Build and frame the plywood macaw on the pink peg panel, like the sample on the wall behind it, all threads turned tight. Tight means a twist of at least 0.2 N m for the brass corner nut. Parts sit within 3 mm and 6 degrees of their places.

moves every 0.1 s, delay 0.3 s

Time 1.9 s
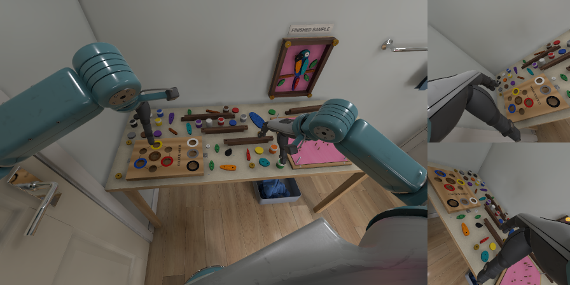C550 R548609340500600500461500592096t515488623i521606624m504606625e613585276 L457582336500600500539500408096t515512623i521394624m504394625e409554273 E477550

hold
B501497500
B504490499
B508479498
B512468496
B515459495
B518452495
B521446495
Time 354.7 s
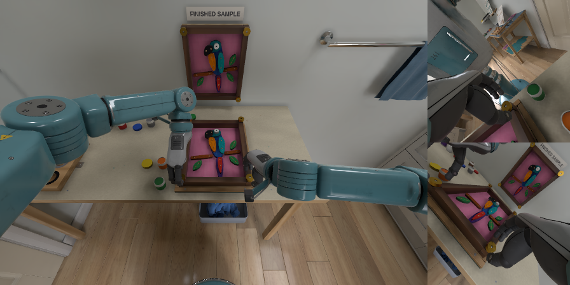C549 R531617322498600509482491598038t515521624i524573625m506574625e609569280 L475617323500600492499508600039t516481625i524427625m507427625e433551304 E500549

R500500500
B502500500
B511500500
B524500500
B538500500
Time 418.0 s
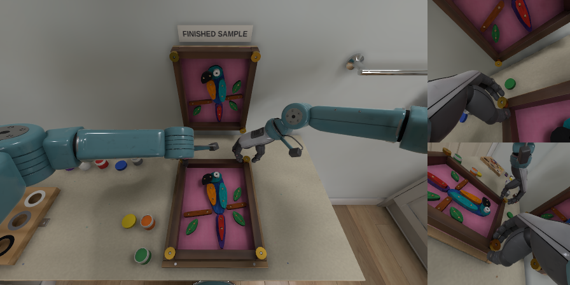C549 R531623341501600500401501513030t515524624i524569625m506569626e602548293 L475622341500600500547500412030t515476624i524431625m507431625e416561297 E500549

R500500499500460500500 L500499500500461501500e532486509
R500499499500482500500 L500499500501483501500
R501500500
L500499500500500500500
Rt500502500m500498500 Lt500499500i500501500m500501500
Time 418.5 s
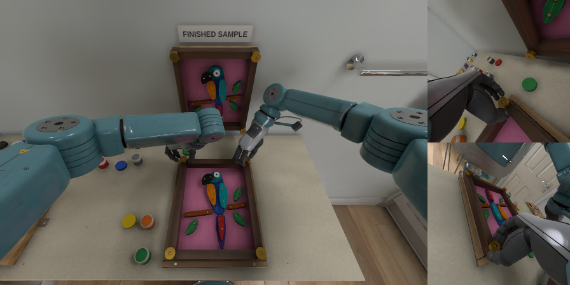C549 R530623341499600499423499437030t515524624i524569625m506569626e581555301 L475623341500600500596500474030t515476624i524431625m507431625e436560302 E500549

Rt500506500i500496500m500494500 Lt500495500i500505500m500505500
hold
Rt500505500i500496500m500494500 Lt500496500i500505500m500505500
Rt500499500i500496500m500499500 Lt500496500i500505500m500505500
Ri500496500 Lt500499500i499501500m500501500
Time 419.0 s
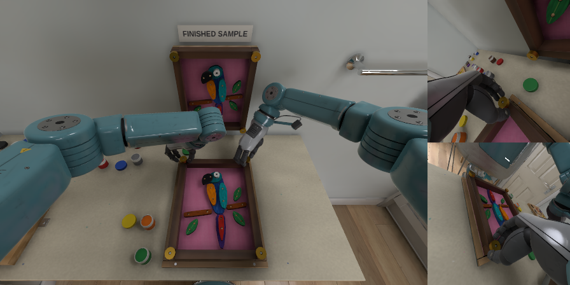C549 R530623341500600500423500436024t515527624i524567625m506566626e580555301 L475622341500600500597500474025t515474624i524433625m507434625e437560302 E500549

Rt500503499i500501500m500497499 Lt500492498i499504499m499503499
Rt501511498i500498499m500494498 Lt501485495i498507497m499505497
Rt501514496i499496498m500492497 L500501500500501500500t502482494i499509497m499507496
R500500500500516500500t500509498i500498499m500495498 L500500500500516500500t502484495m500507497
R500500500500537500500t500509498i499498500m500494498 L500500501500537500500t502483495i499510497m500508497
R501500500500550500500t501511497i499497499m499493497e551492481 L500500501500550500500e463483498
R501500500500553500500t501513497i499495499m499492497 L500500501500553500500t501483495
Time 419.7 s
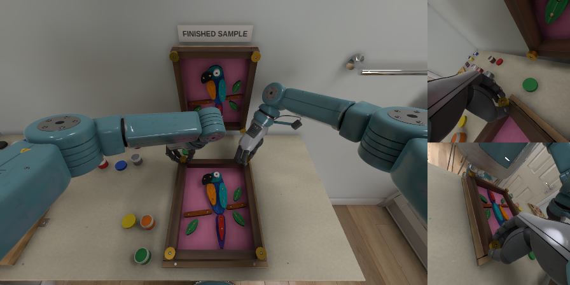C549 R530623341500600500422500438019t515530624i524563625m507563626e580555301 L475623340500600500596500471018t515470624i524436625m506437624e437560302 E500549

R500500500500548500500t502514495i499494498m499491496 L500500500500548499500
R500500500501540501500t502516495i499493498m500491496e520476492 L500500500500539499500e468487493
R500500500500535501500t502517495m500490496 L500500500500534500500t501485496i498509498m500507498
R500500500500529501500 L501500500500529500500t501489497i498507498m500505498
R500500500500524500500e494470505 L501500500500524499500
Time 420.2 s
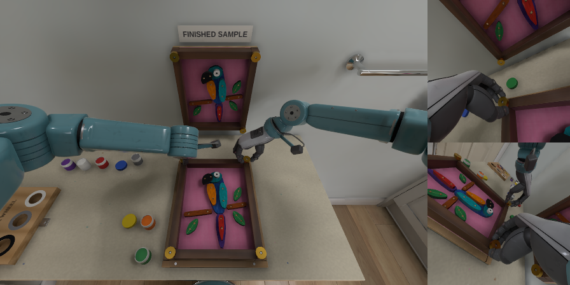C549 R530623341501600500402501517018t515530624i523563625m506563625e601551293 L475623341500600500542500409017t515470624i525437625m506438625e419553301 E500549

R500500500499522500500t501515495m500491496 L501500499500521499500
R500500499499524500500t501511497i499496499m500493498 L501500499500523500500t501488497m500506498e486491494
R500500499500529500500 L501500499500528500500t501486496i499509498m500507498
R500500500500536500500t502514496i499495499m499491497 L501500499499535500500t502484495i499510497m500508497
R500500500500543500500t502515495i499493498m499490495e499526500 L501501499499542500500t502483495m500509497e487481494
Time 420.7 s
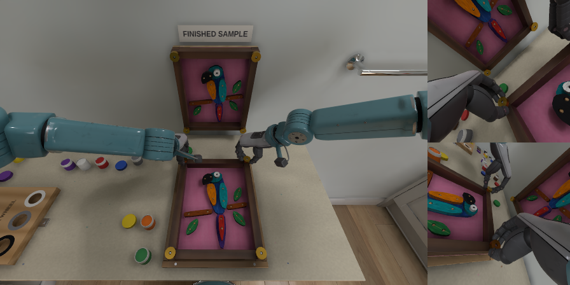C549 R531623341501600500421501561018t515531624i524563625m506563625e602536294 L475623341500600500495500400018t515470624i524436625m506437625e408549297 E500549

R501500501501545501500t502517495m500489496 L501501499499544499500
R501499501501536501500m500490496 L501500499499535499500i498509497
R501499501500526500500 L501500498500525499500
R501500500500522499500t502513496i499495498m499492496e485503508 L501501498500521500500
R501500500500520499500t502512497i499496499m500493497 L501501499500519500500e509488504
